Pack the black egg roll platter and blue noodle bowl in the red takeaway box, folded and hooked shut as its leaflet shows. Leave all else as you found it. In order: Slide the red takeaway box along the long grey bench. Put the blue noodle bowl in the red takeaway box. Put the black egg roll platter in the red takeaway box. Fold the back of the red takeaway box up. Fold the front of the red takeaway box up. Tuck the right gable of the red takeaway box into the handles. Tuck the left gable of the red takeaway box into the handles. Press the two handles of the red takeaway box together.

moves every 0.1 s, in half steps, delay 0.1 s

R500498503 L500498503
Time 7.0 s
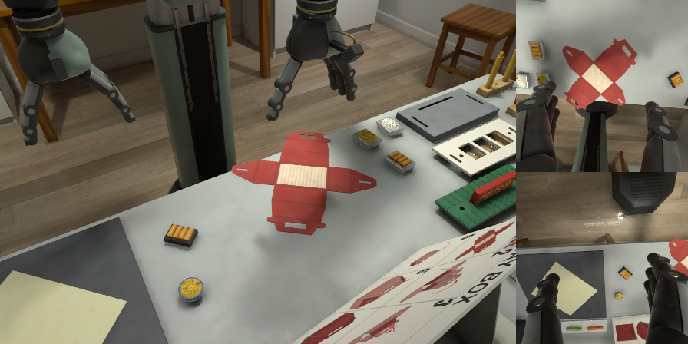C542 R425587382500600500586500551126t500425645i523574647m500574647r477574647e367484419 L519590401500600500414500449126t500576645i523426647m500426647r477426647e555498464

B504499500
B515498500
B528496500
B537495500
B540494501
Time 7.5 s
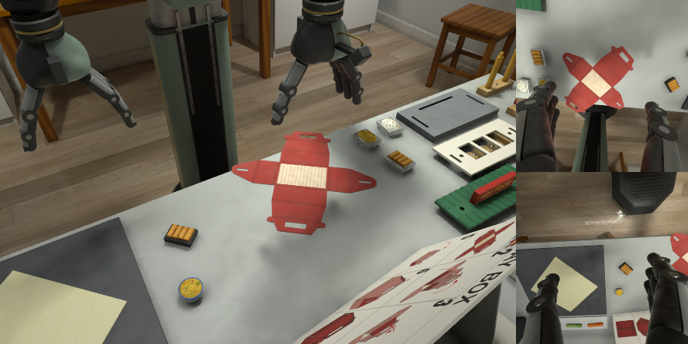C542 R429587372500600500586500551126t500425645i523574647m500574647r477574647e371484409 L523590391500600500414500449126t500576645i523426647m500426647r477426647e558498453

B536494501
B526496500
B513498500
hold
hold
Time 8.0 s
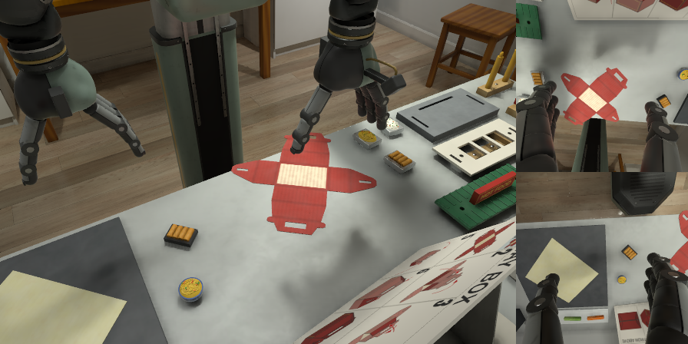C542 R434587360500600500586500551126t500425645i523574647m500574647r477574647e375484399 L528591379500600501414500449126t500576645i523426647m500426647r477426647e563497443

hold
hold
hold
hold
hold
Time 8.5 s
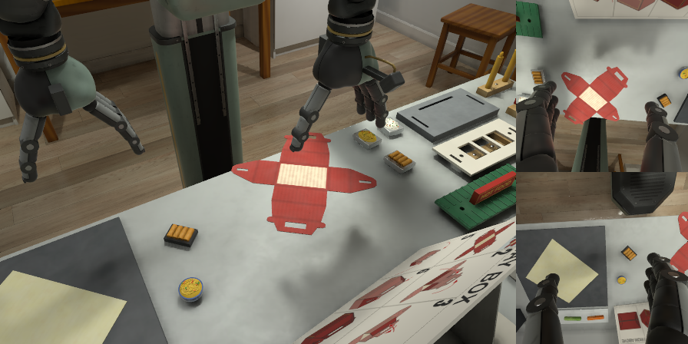C542 R434587361500600500586500551126t500425645i523574647m500574647r477574647e376484399 L528591380500600501414500449126t500576645i523426647m500426647r477426647e563498443

hold
hold
hold
hold
R499498502
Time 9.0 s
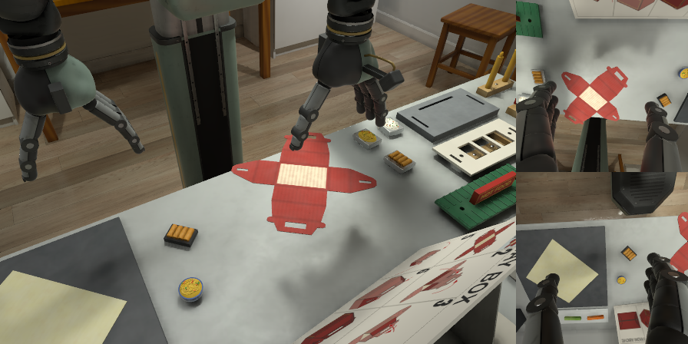C542 R434587361500600500586500551126t500425645i523574647m500574647r477574647e375484399 L528590380500600501414500449126t500576645i523426647m500426647r477426647e563498443

R494496500498502499500
R490496499500504497500
R486496498500504497500
R484498497498504496500e485506508
R481500497498506496500e483508511
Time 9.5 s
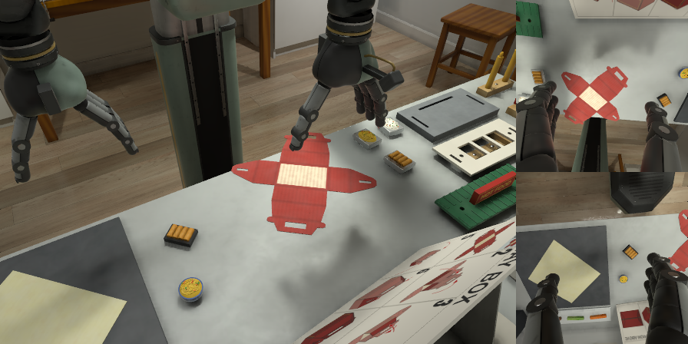C542 R431587360502600500587498549126t500425645i523574647m500574647r477574647e373486400 L528590380500600501414500449126t500576645i523426647m500426647r477426647e563498443

R479498498500506494500e478512513
R477498496500506494500
R476502498499506492500
R476506501499506492500
R477508502501506490500
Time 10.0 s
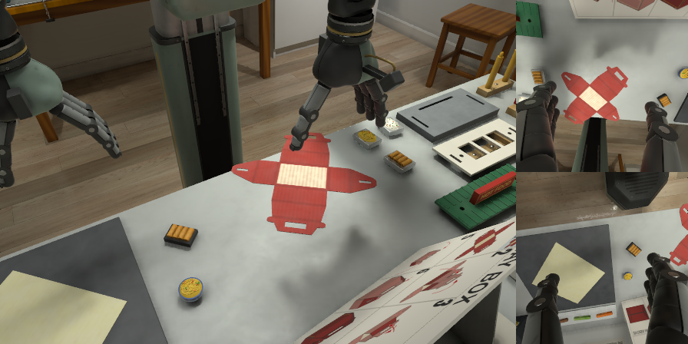C542 R425587359509600499590492544126t500425645i523574647m500574647r477574647e365490404 L528590380500600501414500449126t500576645i523426647m500426647r477426647e563498443

R480510502502506491500
R485514503502506488500
R488518505502504488500
R494522508503502487500e472546508
R499526510504502485500e473558504
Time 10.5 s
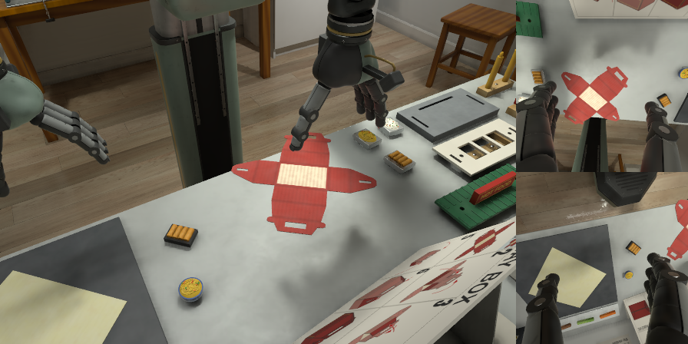C542 R420592359519598500590482539126t500425645i523574647m500574647r477574647e356499409 L528590380500600501414500449126t500576645i523426647m500426647r477426647e563498443

R507528511504500485500e479558500
R515528513504496485500e481562497
R525530513504494485500e486564491
R534530513504492485500e494562485
R538530514503490487500e500566482
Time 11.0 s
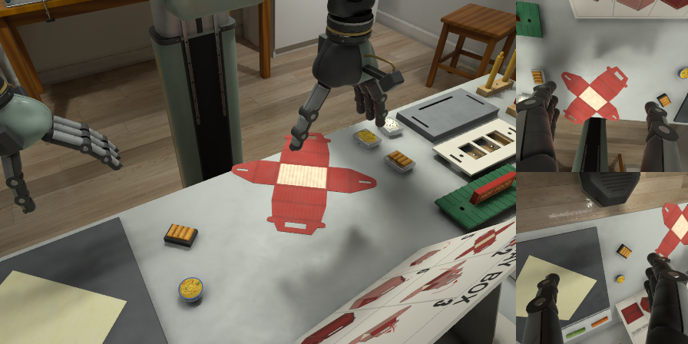C542 R424600361533594506586467540126t500425645i523574647m500574647r477574647e350515410 L528590380500600501414500449126t500576645i523426647m500426647r477426647e563498443

R545528515503486487500e504562477
R554526517503484487500e509558471
R560524519503482487500e518556466
R564520517502480488500e521554466
R562518516499478492500e528546461
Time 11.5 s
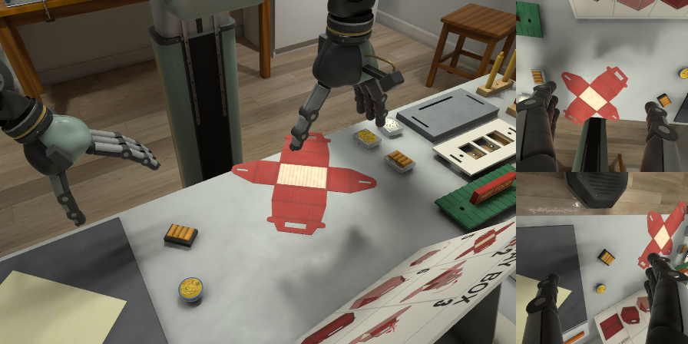C542 R440609365544588515573455552126t500425645i523574647m500574647r477574647e353533402 L528590380500600501414500449126t500576645i523426647m500426647r477426647e563498443

R564514517498474493500e533536457
R562508516497474495500e539522454
R562506516495472496500e544520454
R559504513494472498500e547510453
R554502514493472499500e549502455
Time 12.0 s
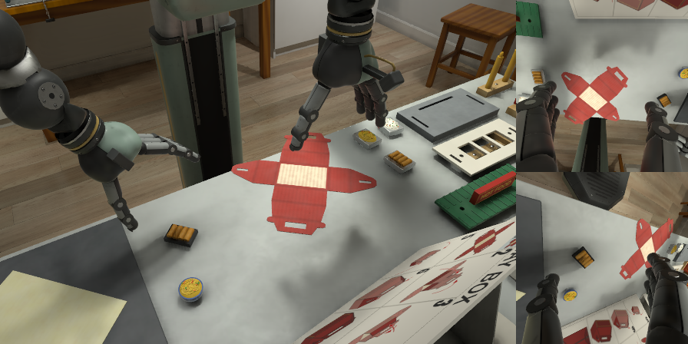C542 R456612369544587523557453567126t500425645i523574647m500574647r477574647e361539392 L528590380500600501414500449126t500576645i523426647m500426647r477426647e563498443

R546498510490472502500e549492457
R540498508491472505500e553482456
R533494501489474507500e552480460
R527492499486476507500e547474466
R521494497487476510500e546466471
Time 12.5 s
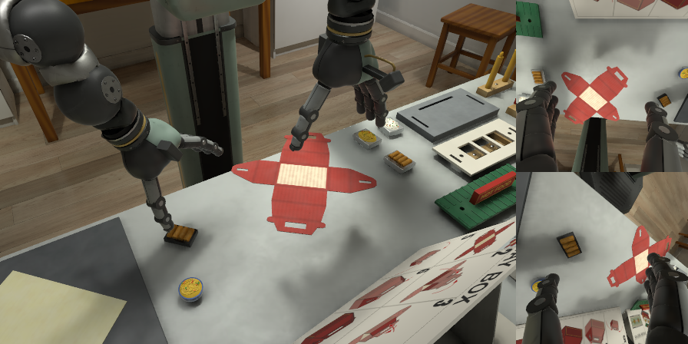C542 R467612370534590526539462584126t500425645i523574647m500574647r477574647e375536381 L528590380500600501414500449126t500576645i523426647m500426647r477426647e563498443

R515492492485476511500e549462470
R507488488485480511500e539460478
R504486485485482511500e541452482
R500488482484482513500e537460484
R497484479484484513500e536458488
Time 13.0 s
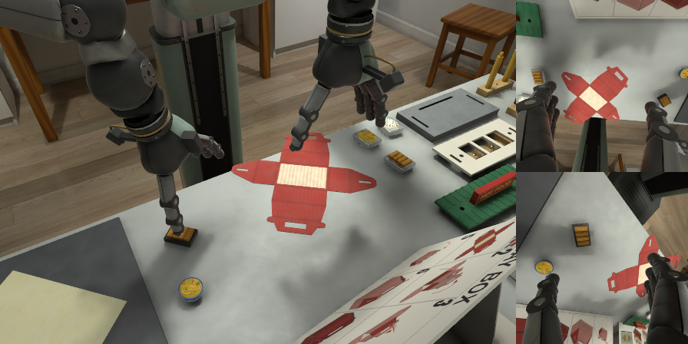C542 R469610366520596519524477594126t500425645i523574647m500574647r477574647e386525375 L528590380500600501414500449126t500576645i523426647m500426647r477426647e563498443

R494484479487486512500e533458491
R491482479487488512500e529456496
R490482478488490511500e525462498
R488480480488492511500e524464499
R489482483489494509500e520466501
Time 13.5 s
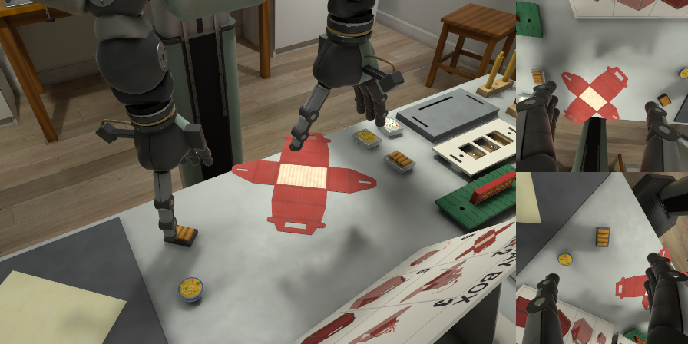C542 R467606359508599509514490599126t500425645i523574647m500574647r477574647e393514373 L528590380500600501414500449126t500576645i523426647m500426647r477426647e563498443

R490484484491494508500e520472501
R490486484491496508500e518480500
R492488488492496506500e516482500
R494490492e512484502
R495492496497498503500e510490501
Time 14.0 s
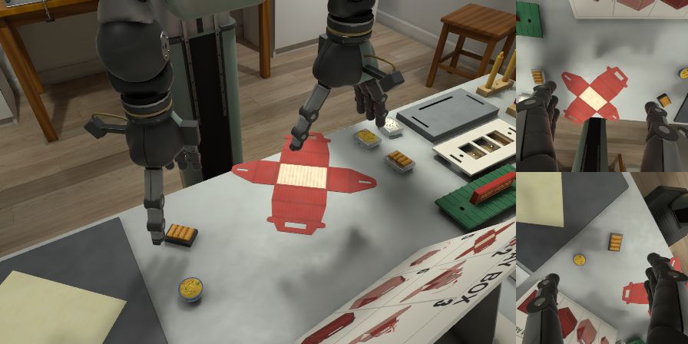C542 R464602354501600501509499600126t500425645i523574647m500574647r477574647e397507374 L528590380500600501414500449126t500576645i523426647m500426647r477426647e563498443

hold
R500496503
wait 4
R502498504
R502496504
R502496504
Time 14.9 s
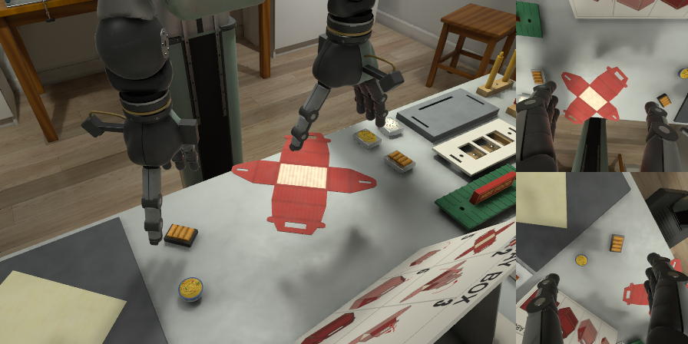C542 R464602354500600500509500600126t500425645i523574647m500574647r477574647e397505374 L528590380500600501414500449126t500576645i523426647m500426647r477426647e563498443

hold
hold
R502502501t500501500i500499500m500499500r500499500 L498504509500494500500t500499500i500501500m500501500r500501500
R503508497t500504500i500496500m500496500r500496500 L497510516500488500500t500495500i500505500m500505500r500505500e502498501
R504514493t500508500i500492500m500492500r500492500 L495516522500484500500t500492500i500508500m500508500r500508500e503494505
R505516491t500510500i500490500m500490500r500490500 L492518528500480500500t500490500i500510500m500510500r500510500e510504503
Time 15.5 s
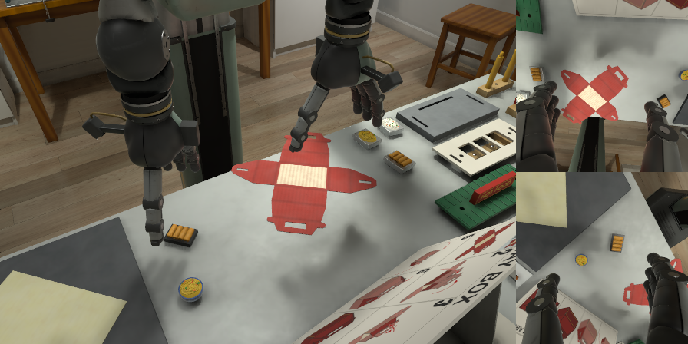C542 R464602353500600501509499600126t500426645i523572647m500572647r477572647e398506374 L527592382500600501416500445126t500574645i523428647m500428647r477428647e563497443

R506520487t500510500i500490500m500490500r500490500 L492524535500474500500t500490500i500510500m500510500r500510500e519516503
R507524482t500509500i500490500m500490500r500490500 L490528536499470502500t500491500i500511500m500511500r500511500
R507528482t500507499i500489499m500489499r500489499 L489532538499468502500t500492500i500511500m500511500r500511500
R508528481t500506499i500489499m500489499r500489499 L489530538500468500500t500494500i500511500m500511500r500511500
R508530481t500506500i500489500m500489500r500489500 L488530539500468500500t500494500i500511500m500511500r500511500
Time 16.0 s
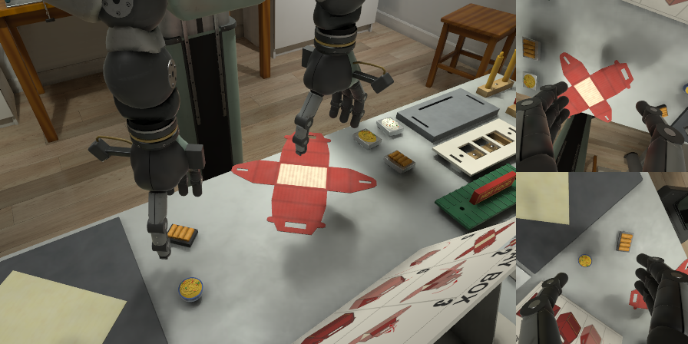C542 R465609349500600501509499600100t500439646i523557647m500557647r477557647e402509372 L525599390499600500433500426099t500561646i523444647m500444647r477444647e569501445

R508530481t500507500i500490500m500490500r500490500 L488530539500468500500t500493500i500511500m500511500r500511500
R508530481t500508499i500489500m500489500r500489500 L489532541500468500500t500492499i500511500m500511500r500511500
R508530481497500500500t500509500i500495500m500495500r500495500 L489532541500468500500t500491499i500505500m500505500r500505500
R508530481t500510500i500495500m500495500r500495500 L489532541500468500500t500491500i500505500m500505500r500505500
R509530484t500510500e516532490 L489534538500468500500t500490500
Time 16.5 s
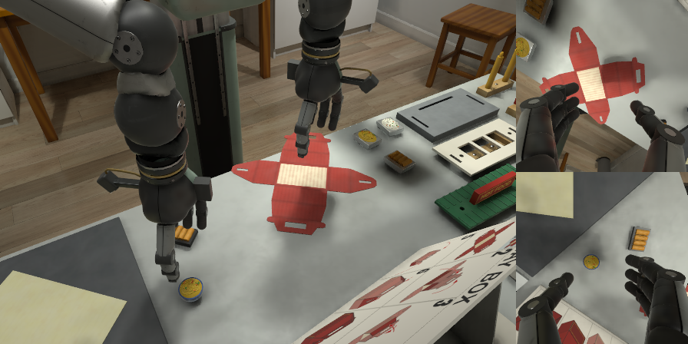C542 R467618343500600500509500600076t500448645i523542646m500542646r477542646e407513369 L522608400500600500458500409075t500551645i523459647m500459647r477459647e573508445

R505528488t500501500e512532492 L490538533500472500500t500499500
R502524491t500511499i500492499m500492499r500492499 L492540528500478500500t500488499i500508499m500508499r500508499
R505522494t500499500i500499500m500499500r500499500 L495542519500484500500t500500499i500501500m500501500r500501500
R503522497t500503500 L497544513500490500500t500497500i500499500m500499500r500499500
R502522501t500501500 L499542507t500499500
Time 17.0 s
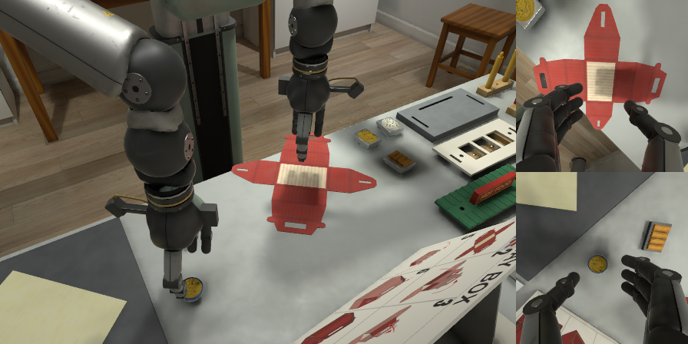C542 R469626339500600500509500600060t500458645i523536646m500536646r477536646e410519368 L519619407500600500481500402059t500541645i523464646m500464646r477464646e575516444

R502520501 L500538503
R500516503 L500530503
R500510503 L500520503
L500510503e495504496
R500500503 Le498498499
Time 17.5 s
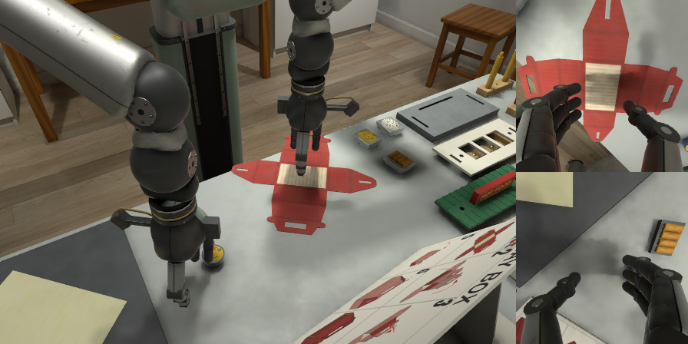C542 R469631338500600500509501600062t500459645i523538646m500538646r477538646e412522367 L519628408500600500483500402062t500541645i523461647m500461647r477461647e575523442

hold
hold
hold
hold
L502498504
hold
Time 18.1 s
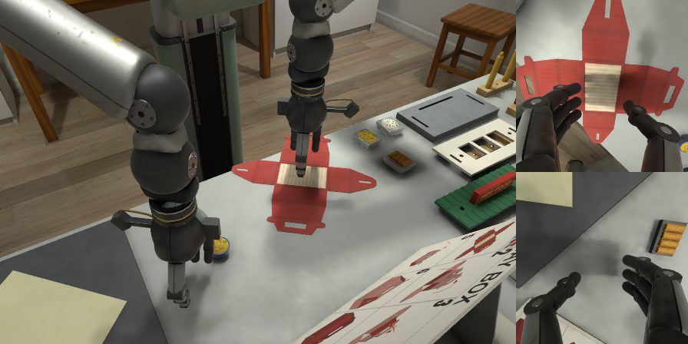C542 R469632338500600499509501600062t500459645i523539646m500539646r477539646e412522367 L519629408500600500483500402062t500541645i523461647m500461647r477461647e574522442

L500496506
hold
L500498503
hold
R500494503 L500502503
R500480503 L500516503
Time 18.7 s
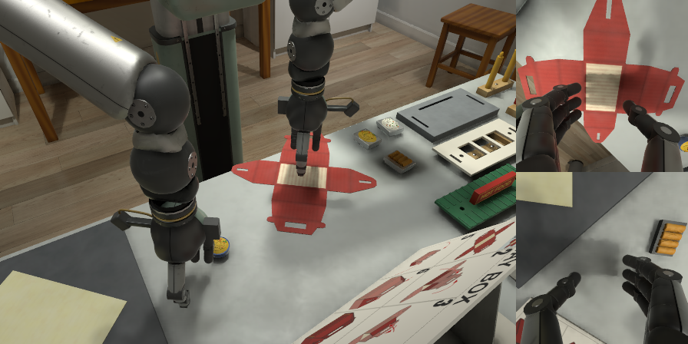C542 R469632338500600499509501600062t500459645i523539646m500539646r477538646e412522367 L519628408500600500483500402062t500541645i523461647m500461647r477461647e575522442

R502464507 L502530501
R512458526500502500500 L502536501
R523460548500506500500 L502536501
R527474567500508500500 L502530501
R533488575501508498500 L500524500
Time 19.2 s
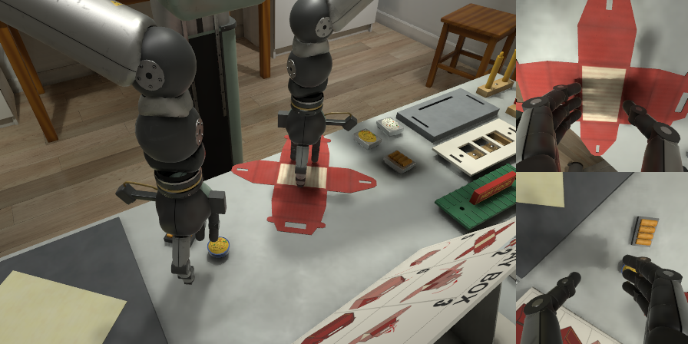C542 R472623345500600499512501599062t500459645i523539646m500539646r477539646e410519368 L519637408500600500482500402062t500541645i523461647m500461647r477461647e574527441

R530506570 L500510487498498499500
R525518555500504500500e529506496 L499508473498496499500
R515530531 L501508459497496500500
R505534509 L503508456497496500500m500503500r500503500
R500522503 L502508454497494500500t500501500i500502500r500504500
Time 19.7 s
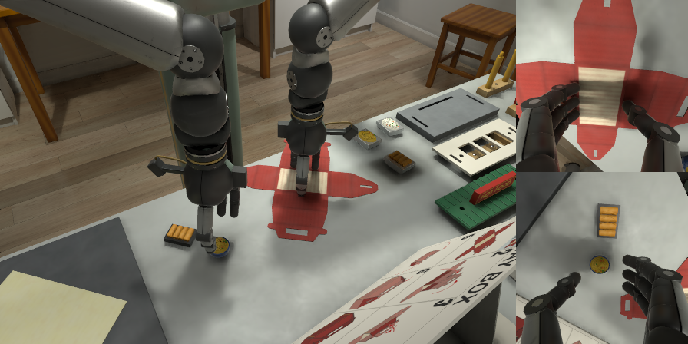C542 R478627359500600499516500599062t500459645i523539646m500539646r477539646e414520367 L519638402500600501485501401064t500540645i523459647m500458647r477458646e571529439

R500506500 L500508456497494500500i500503500m500504500r500505500
L500508456497496500500
L500506456497496500500t500502501i500504500m500504500r500506500
L502506460497496500500m500504500
L503504466497496500500i500504500m500504500
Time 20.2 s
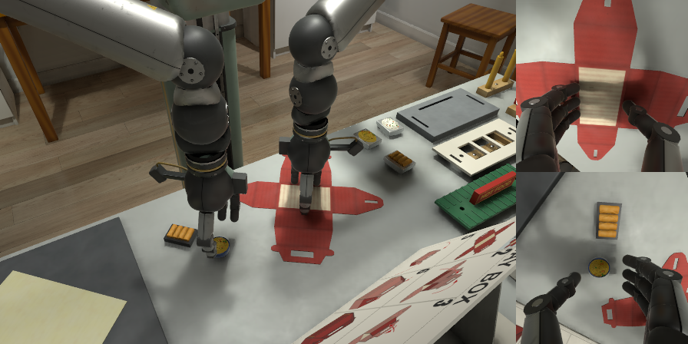C542 R478629359500600500516500599062t500459645i523539646m500539646r477539646e415522367 L519638390500600501489501401063t500541645i523460647m500460647r477460646e565531436

L501494480m500504500
L500478494r500504500e496482499
L502456501i500501500m500501500r500501500
L500444503t500499500i500499500m500498500r500498500
L499448504i500498500
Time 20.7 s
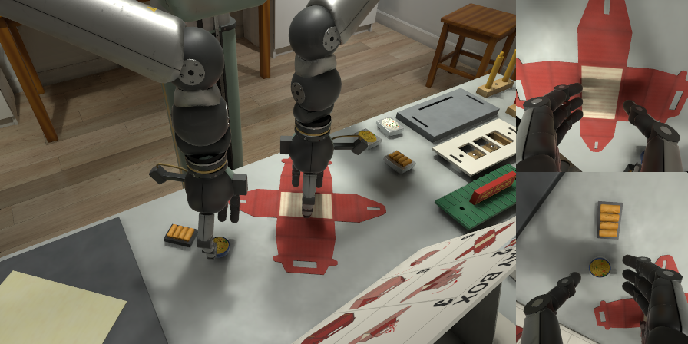C542 R478629359500600500516500599062t500459645i523539646m500539646r477539646e414522367 L519630386500600500490500400061t500542645i523463647m500463647r477463646e564525435

L500462503
L500480503
Lr500499500
hold
hold
hold
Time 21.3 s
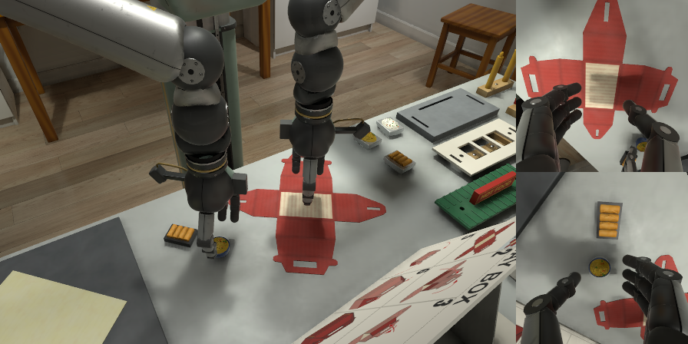C542 R478629359500600500516500599062t500459645i523539646m500539646r477539646e414522367 L519626386500600500490500400062t500541645i523461647m500461646r477461646e564522436

R498510499502500501500t500504500i500497500m500497500r500497500 L507498526497500500500t500497499i500504500m500503500r500504500
R497524495t500505500i500495500m500495500r500495500 L513496553496500499500t500493499i500507500m500507500r500507500
R497530497t500505500 L518494578494500500500t500490500i500510500m500510500r500510500
R499526502t500502500i500499500m500499500r500499500 L521492590493500502500t500488500i500511500m500512500r500511500
R500516503t500505499i500498500m500498500r500498500 L523492597492500501500t500488500i500510500m500510500r500510500
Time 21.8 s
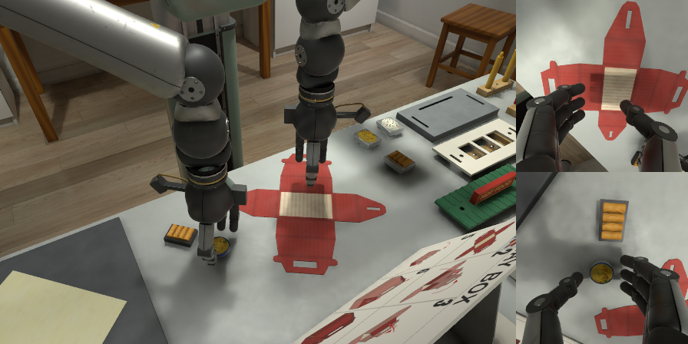C542 R478635358500600501516499599054t500463645i523535646m500535646r477535646e416525366 L523625401500600495490495401046t500533645i523470647m500470647r477470646e576521444

R500502503t500503500i500497500m500497500r500497500 L523492600492500501500t500497500i500502500m500502500r500502500
R499478502t500506500i500494500m500494500r500494500 L523492600492500501500t500499500i500501500m500501500r500500501e557492553
R499456502t500508500i500491500m500491500r500491500 L521494599492500501500t500498500i500502500m500502500r500502500e548492551
R503438503t500510500i500489500m500489500r500489500 L520494600492500501500i500502500m500501500r500501500
R509436508t500501500i500499500m500499500r500499500 L521494593493500502500t500494498i500503499m500503499r500503499
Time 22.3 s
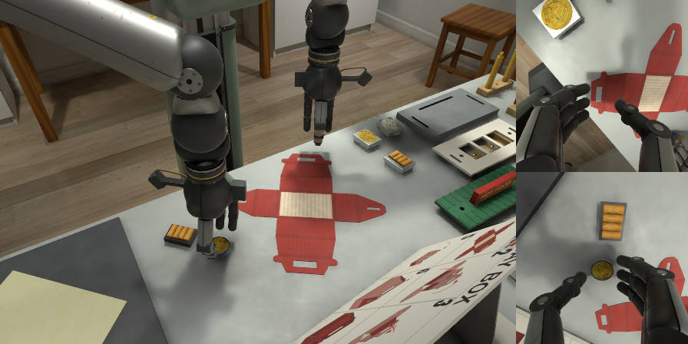C542 R478630358500600501516499599041t500469645i523528647m500528647r477528647e415523367 L528623425499599487490487401035t500528645i523475647m500475647r477474647e589519456

R533446517t500505499i500498499m500498499r500498499 L520494582494500500500t500498500i500502500m500502500r500502500
R555468531t500501500i500498500m500498500r500498500 L514496561497500500500t500498500m500501500
R572486539500498500500t500504500i500495500m500495500r500495500e574488499 L509498533t500496500i500502500m500502500r500503500
R580496544500496500500t500504501 L503498513500500500500t500500501i500500501m500500501r500501500
R580498544i500497500m500497500r500497500 Li500499500
